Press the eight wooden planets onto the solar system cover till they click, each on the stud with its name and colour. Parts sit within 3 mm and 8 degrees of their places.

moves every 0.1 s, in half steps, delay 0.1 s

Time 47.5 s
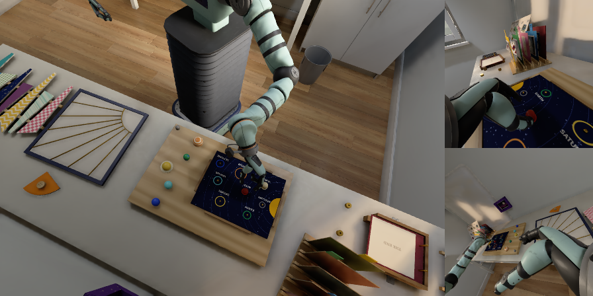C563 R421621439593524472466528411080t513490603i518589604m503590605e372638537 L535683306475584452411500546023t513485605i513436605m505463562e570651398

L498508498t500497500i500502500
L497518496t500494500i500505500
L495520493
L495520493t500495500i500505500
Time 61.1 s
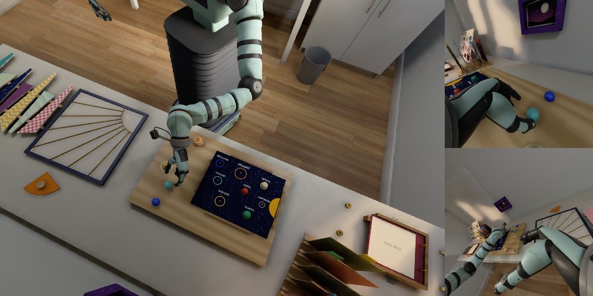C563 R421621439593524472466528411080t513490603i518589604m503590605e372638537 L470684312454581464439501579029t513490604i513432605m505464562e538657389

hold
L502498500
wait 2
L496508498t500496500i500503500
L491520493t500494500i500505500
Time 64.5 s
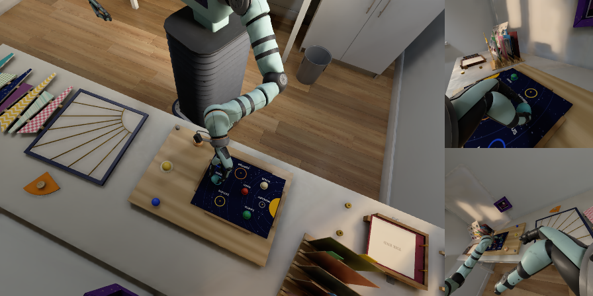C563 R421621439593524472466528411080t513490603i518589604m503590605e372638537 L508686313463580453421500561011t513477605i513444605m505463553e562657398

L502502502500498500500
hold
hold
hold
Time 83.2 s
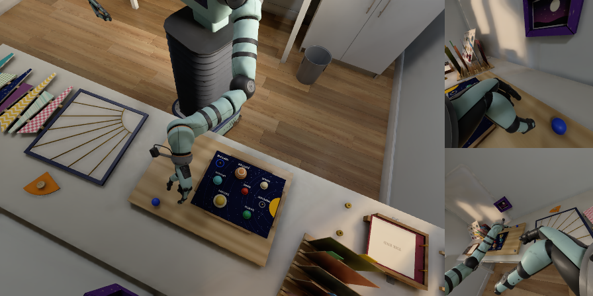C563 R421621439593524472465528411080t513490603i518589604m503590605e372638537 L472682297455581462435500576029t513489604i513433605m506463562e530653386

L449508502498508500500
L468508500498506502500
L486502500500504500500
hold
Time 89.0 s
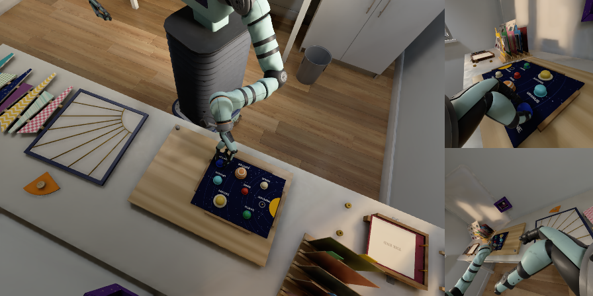C563 R421620440593524472466528410080t513490603i518589604m503590605e372638537 L512690331464580452420501560009t515476604i513446605m505462553e566668412

hold
hold
hold
L500510500t501477492i504523491
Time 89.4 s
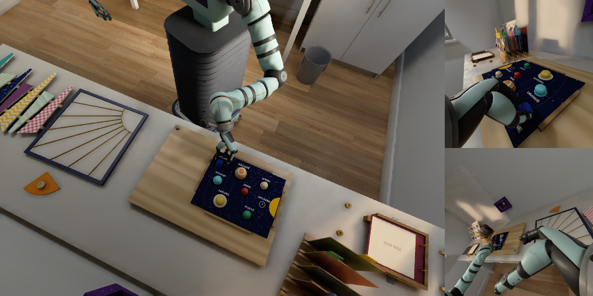C563 R421621440593524472466528410080t513490603i518589604m503590605e372638537 L513691331464580451420501560009t516476604i513447605m506462553e566668413

L500504500t499500500i500500501
L500502500504500500500t500501500i501499500
L500494502t500501500i501498500e501494494
L497476506502504500500t500501499i501499499
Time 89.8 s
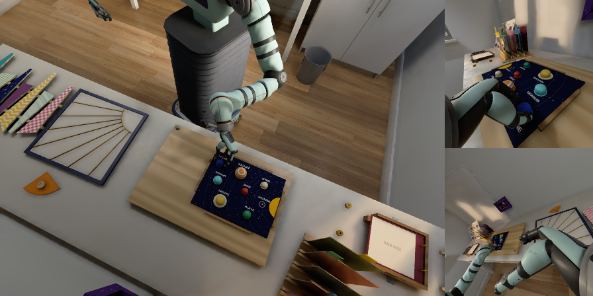C563 R421621439593524472466528411080t513490603i518589604m503590605e372638537 L513691330464581453420500561013t516479605i513444606m506462553e566669413

L491460511500510498500t500502500i500499500
L476452529500514498500t499507500i500493500m500501503
L460452549502516498500t498506500m500502506e490504499
L446464562502520496500t497504500m500502506e482510500
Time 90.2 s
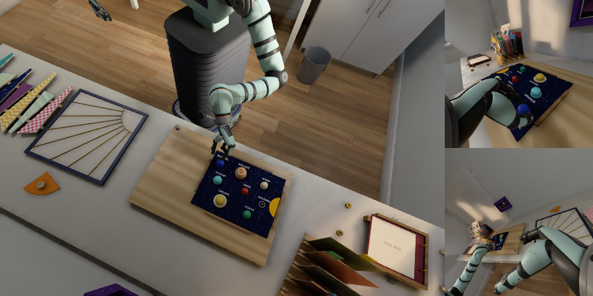C563 R421621439593524472465528411080t513490603i518589604m503590605e372638537 L508683335461581457426500567018t516482604i513440606m506463554e567667412

L437476569502522496500m500500506e475518503
L435488573504522499500i499500500e471522507
L435494573502522496500i499500500m500499503e467522508
L433502572502522496500e465522508
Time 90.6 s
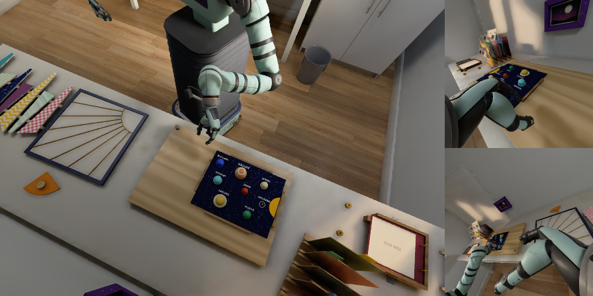C563 R421621439593524472466528411080t513490603i518589604m503590605e372638537 L494679350457583465437501578022t513485604i513437605m506463561e562671413

L433508570504522499500e463520508
L440512563504520499500e467518506
L447514554502518498500e471514505
L459516537502514498500e480508502
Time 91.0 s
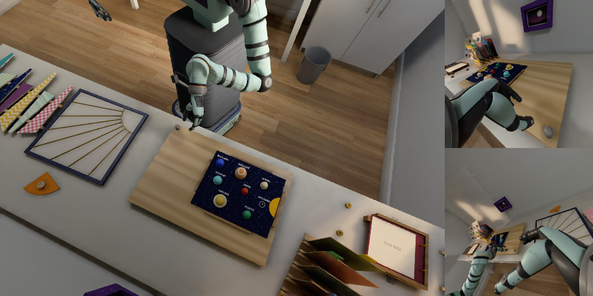C563 R421621440593524472466528411080t513490603i518589604m503590605e372638537 L480681365454585473450501587022t513485604i512437605m506463562e554675414

L473514521502510498500e488502497
L487508510e494498497
Le498498498
hold
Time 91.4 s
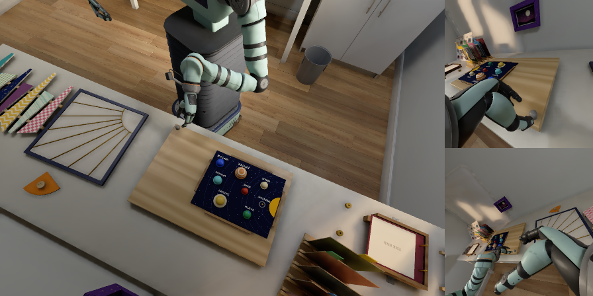C563 R421620439593524472466528410080t513490603i518589604m503590605e372638537 L474684369454586477456500590022t513485604i512437605m506463562e551677415

hold
L496510498t500497500i500503500
L489522495t500495500i500506500
L487526494
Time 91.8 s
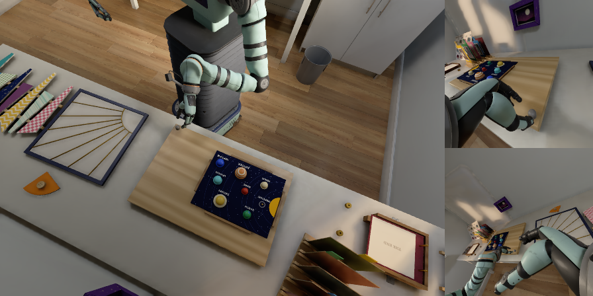C563 R421621440593524472466528411080t513490603i518589604m503590605e372638537 L473686369454586477456500590020t513484604i512438605m506463562e551676414

L488524497t499496500i500506500
L492518497t499496500i500506500
L496510498i501506500
L498504500t500496500i500506500
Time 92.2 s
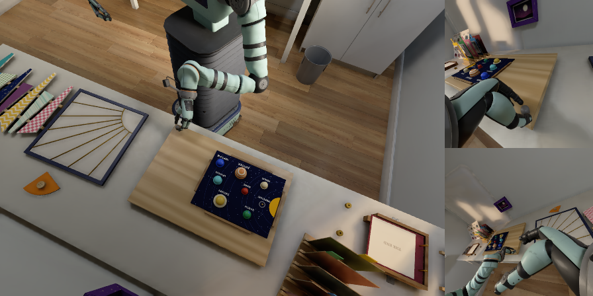C563 R421621439593524472466528411080t513490603i518589604m503590605e372638537 L471691367454586477456500590012t512479604i513445606m506463562e550676414

Lt501496500i501506500
Lt500496500i500506500
Lt500499500i500503499
Lt500495498i501507497m500500499
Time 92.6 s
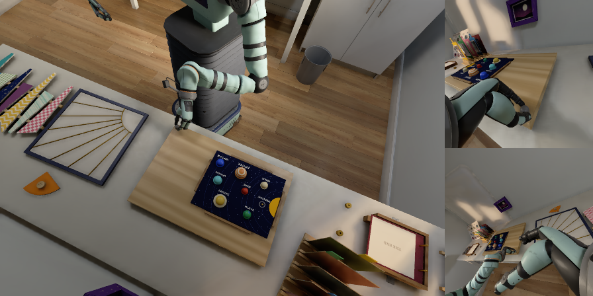C563 R421621440593524472466528411080t513490603i518589604m503590605e372638537 L471692367454586477456500590007t513477605i513450606m506463562e550676414

Lt501490497i502510496m500500497
Lt501488497i502510496
Lt501488497i502510497m500500497
Lm500500497
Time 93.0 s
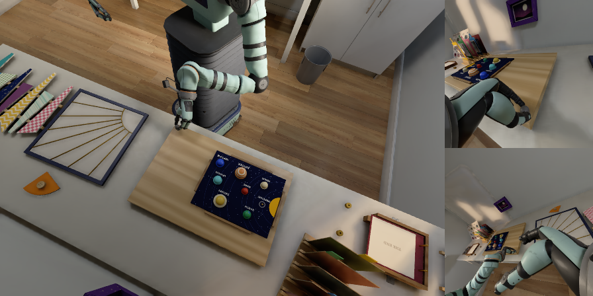C563 R421621439593524472466528411080t513490603i518589604m503590605e372638537 L471692367454586477456500590006t513476604i514452605m506463559e550676414

Li501511496
L502494500t501488497m500500497
L509480493500496500500
L520466484500492500500i502511496m500500498e497498494
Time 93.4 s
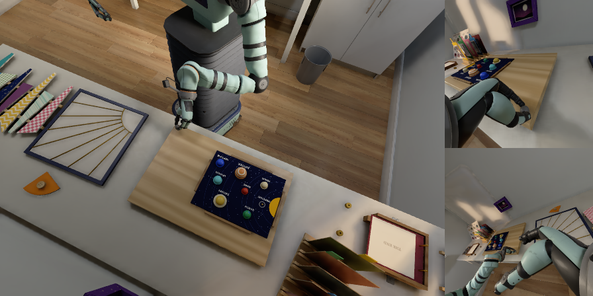C563 R421621440593524472466528411080t513490603i518589604m503590605e372638537 L471691367454586477455500589006t513476604i513452605m506463556e550676414

L538460466500488500500m500500498e509492489
L555462448500484500500e518486488
L568470436500482500500e528482487
L575476431498480500500m500499498e532478486
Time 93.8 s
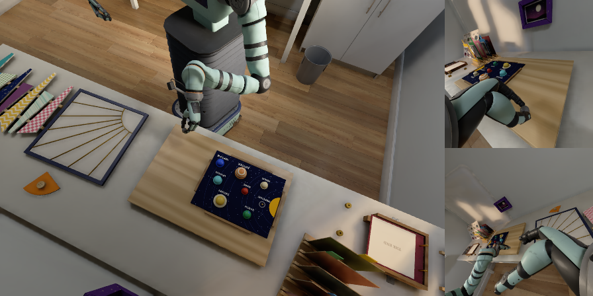C563 R421620440593524472466528410080t513490603i518589604m503590605e372638537 L480683358456586473446500584005t512475604i514452605m506463554e552674412

L577480429498480500500e532476486
L575482429500480500500e530474484
L575488429500480500500e528474483
L577490429498480500500e526474485
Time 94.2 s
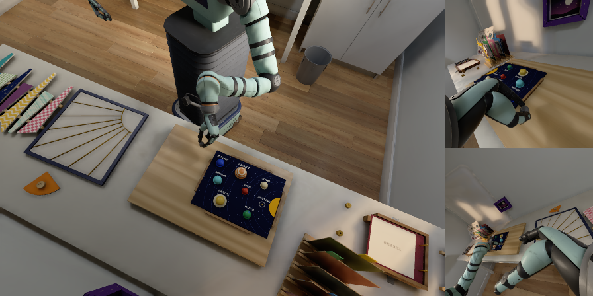C563 R421621439593524472466528411080t513490603i518589604m503590605e372638537 L498680341461586467434499575006t512475604i514452605m506462553e560669409

L577492429498480500500e522474485
L575494429498480500500e516474484
L575496429498480498500e512474481
L577498429498480498500e509474479
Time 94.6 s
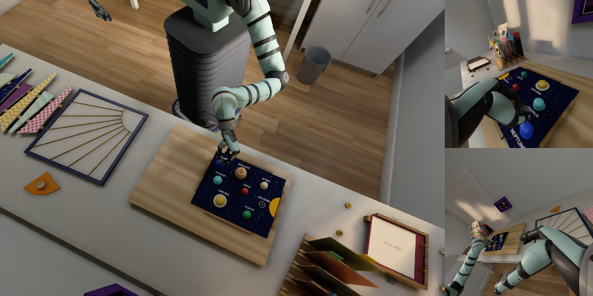C563 R421620439593524472465528411080t513490603i518589604m503590605e372638537 L515679324466586461424500565006t512475604i514452605m506462553e565663406

L577502429500480500500e503474478
L575504429500480500500e497474475
L575506429498480500500e491474473
L573512430498480498500e486476470
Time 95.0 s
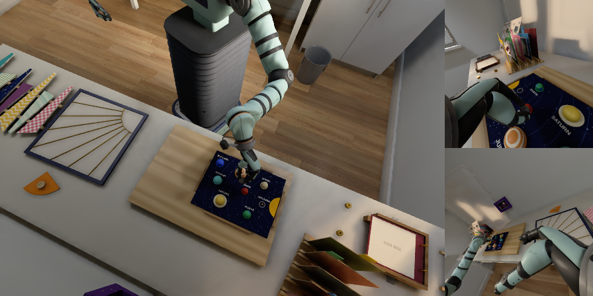C563 R421621439593524472465528411080t513490603i518589604m503590605e372638537 L533680308472586457415499552006t512475604i514452605m506462553e567657401

L566516438498482498500e479478471
L555520448498484500500e475482473
L539522464498488500500
L523522481498492498500
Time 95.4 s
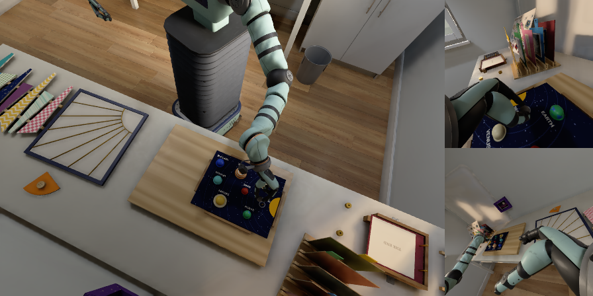C563 R421621439593524472465528411080t513490603i518589604m503590605e372638537 L547685294478586453409499541006t512475604i514452605m506462553e563652395

L507512495
L500502502t503488496
L500498504500498500500
hold
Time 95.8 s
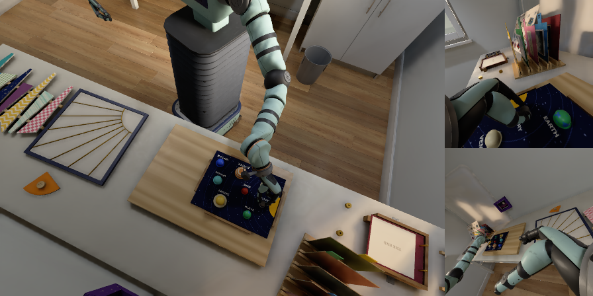C563 R421621439593524472466528411080t513490603i518589604m503590605e373638537 L549688293480586452408500538006t513475604i514452605m506462553e561652393

hold
hold
hold
Lt500488497
L498494502
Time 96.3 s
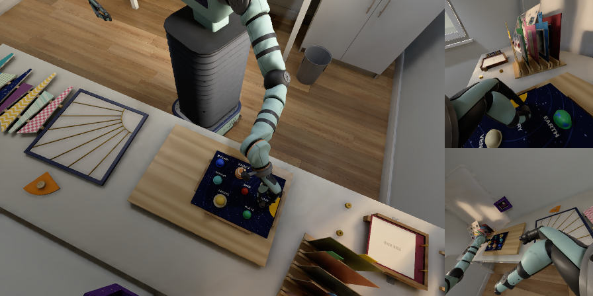C563 R421621439593524472465528411080t513490603i518589604m503590605e373638537 L549688293480586452407500538006t514475604i514452605m506462553e561652393

hold
hold
hold
L501498504
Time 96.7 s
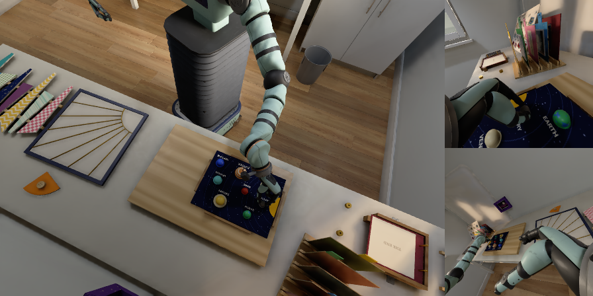C563 R421621439593524472466528411080t513490603i518589604m503590605e372638537 L548688292481586452407500538006t513475604i514452605m506462553e561652393

L504498502
L504498502
L502498502
L500502502
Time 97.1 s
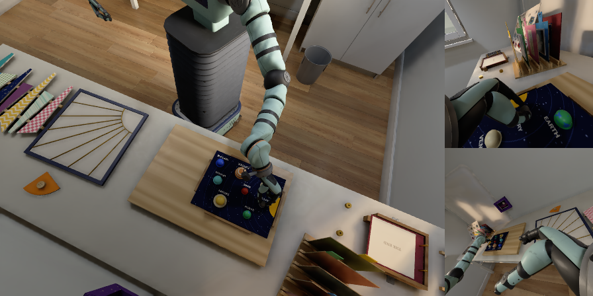C563 R421621439593524472466528411080t513490603i518589604m503590605e373638537 L549688292480586452407500538006t513475604i514452605m506462553e561652393

L500508504
hold
hold
hold
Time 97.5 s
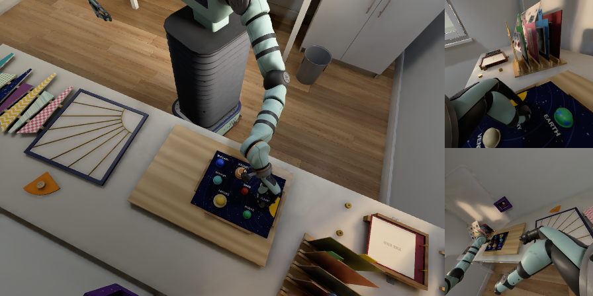C563 R421621439593524472465528411080t513490603i518589604m503590605e372638537 L549690293480586452407500538006t513475604i514452605m506462553e560652393

L500498502t502478491i504521490m500501501
L500500502t504465482i507532479
L500502502t506460476i509537473
L502506502t505460476i509538473
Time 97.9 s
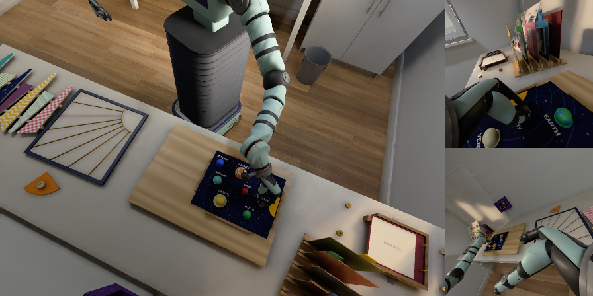C563 R421621440593524472466528411080t513490603i518589604m503590605e373638537 L549690292481586452407500538004t514474604i513452605m506463553e560652393

L502510502i509537473
L500512502m500500499
L500516502
L502518502
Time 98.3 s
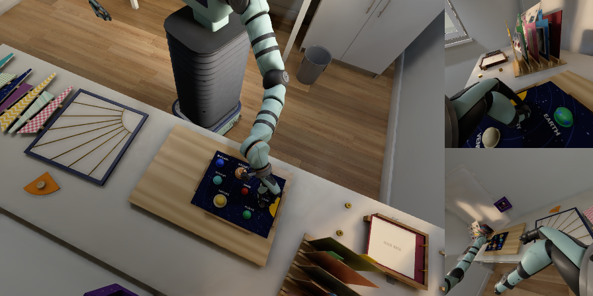C563 R421621440593524472466528410080t513490603i518589604m503590605e373638537 L549690293481585452407500538003t514473604i514452605m506463553e560652393

hold
Li509538472
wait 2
L500512500t502478491i504522489
L500506500t500499500i500501500
L500502502t500501500i500499500
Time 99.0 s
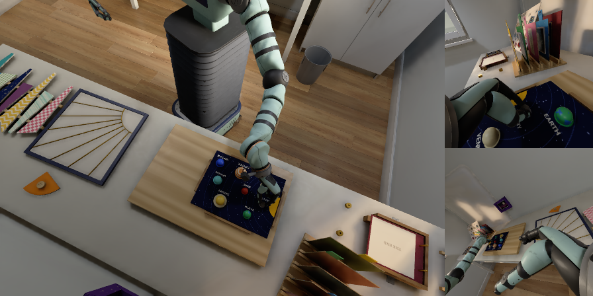C563 R421621440593524472466528410080t513490603i518589604m503590605e373638537 L549691293481585451407501538003t515473604i514452605m506463553e560652393

L502494502t500501500i500499500
L501476504t500501499i500499499
L505456511t500502499i500498499
L511438528t499507500i499491500m500500503
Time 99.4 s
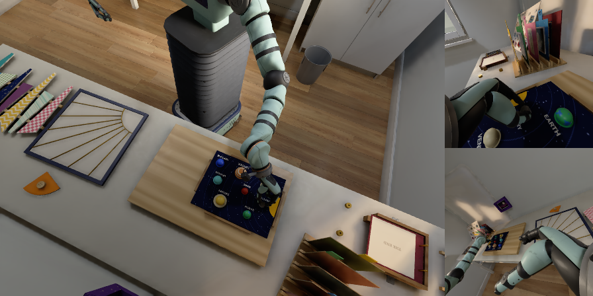C563 R421621439593524472466528411080t513490603i518589604m503590605e372638537 L549689293480586452407500538007t515476604i514450605m506463553e561652394

L517426544t498509501i499488501m500500505e548490520
L525426559
L528430570i500494500m499500505
L531436576m499500505
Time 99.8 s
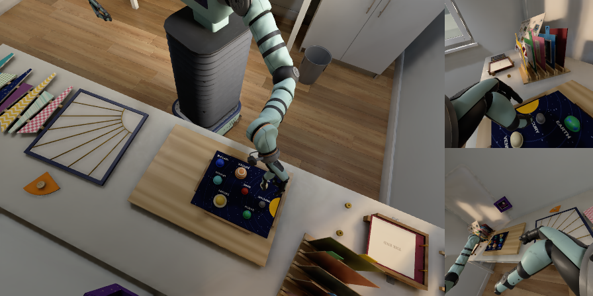C563 R421621439593524472466528411080t513490603i518589604m503590605e372638537 L553675301480586452407500538019t513483604i513439606m506463557e571651399

L532444581
L533454577m500500503e543504548
L530464570e537502545
L521474555
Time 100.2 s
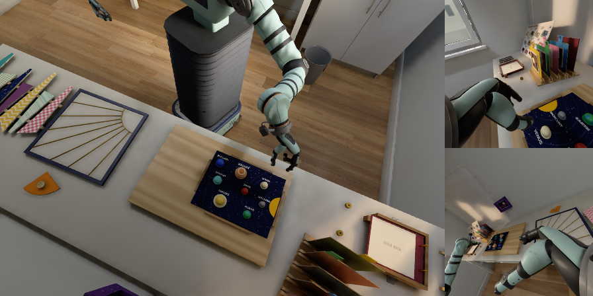C563 R421620439593524472466528410080t513490603i518589604m503590605e372638537 L559663318480585452407500538022t513485604i513437605m505463561e581652409

L515484538
L507490521
hold
hold
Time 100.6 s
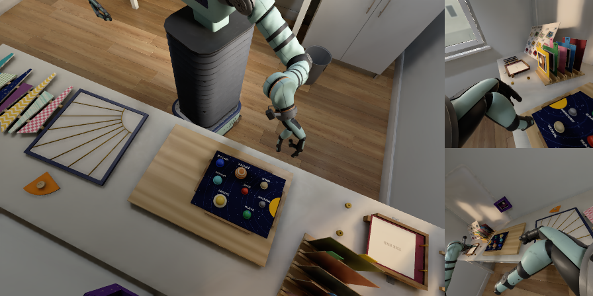C563 R421621439593524472466528411080t513490603i518589604m503590605e372638537 L563659327480586452407500538022t513485604i513437605m505463562e585653415

hold
hold
hold
hold
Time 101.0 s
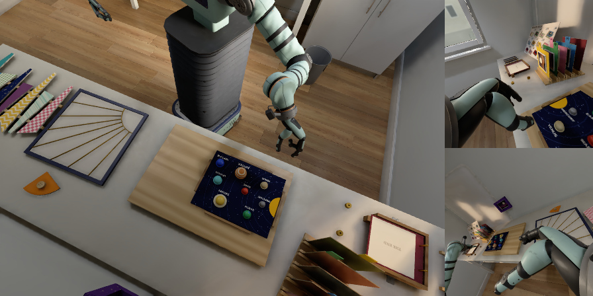C563 R421621439593524472466528411080t513490603i518589604m503590605e372638537 L563659327480586452407500538022t513485604i513437605m505463562e585653415

hold
hold
hold
hold
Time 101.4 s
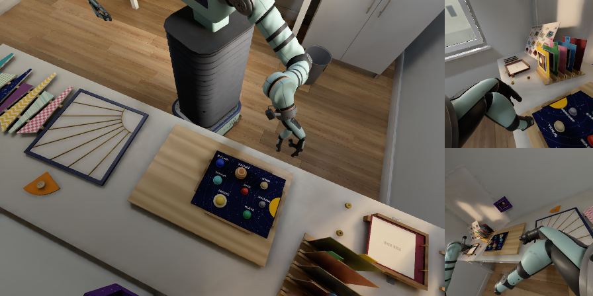C563 R421621439593524472466528411080t513490603i518589604m503590605e372638537 L563659327480586452407500538022t513485604i513437605m505463562e585653415

done
